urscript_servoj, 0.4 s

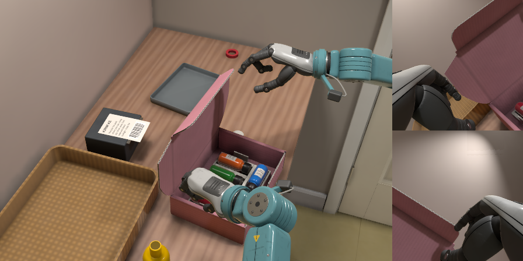R joints 101 38 -56 106 33 -54 58, 718 -91 275, 62 39 -68, 69 13 71, 25, tips 15 20 124, 15 75 126, 7 43 74. L joints 109 52 -71 115 46 -71 67, 672 189 175, 39 -15 -91, -92 0 -39, 25, tips 15 -19 124, 16 -74 125, 6 -44 74. Torso joints 84. Base. Camera 332 709 960, 40 -60 -69, -83 -56 1
servoj([1.7639, 0.6561, -0.9771, 1.8499, 0.5800, -0.9459, 1.0119]) # right
rq_move(189) # right
set_thumb([0.015, 0.020, 0.124]) # right
set_index([0.015, 0.075, 0.126]) # right
set_middle([0.007, 0.043, 0.074]) # right
servoj([1.9062, 0.9066, -1.2396, 2.0124, 0.8050, -1.2306, 1.1702]) # left
rq_move(189) # left
set_thumb([0.015, -0.019, 0.124]) # left
set_index([0.016, -0.074, 0.125]) # left
set_middle([0.006, -0.044, 0.074]) # left
set_torso([0.084])
set_base([0.000, 0.000, 0.0000])

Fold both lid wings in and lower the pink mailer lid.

servoj([1.7726, 0.8051, -1.0202, 1.6558, 0.9088, -0.7292, 0.6322]) # right
set_index([0.015, 0.075, 0.125]) # right
set_middle([0.007, 0.044, 0.074]) # right
servoj([1.9112, 0.9130, -1.2231, 1.8003, 0.8212, -1.0248, 0.9310]) # left
rq_move(190) # left
set_thumb([0.016, -0.019, 0.124]) # left
set_index([0.015, -0.074, 0.125]) # left
set_middle([0.005, -0.044, 0.074]) # left
set_torso([0.085])
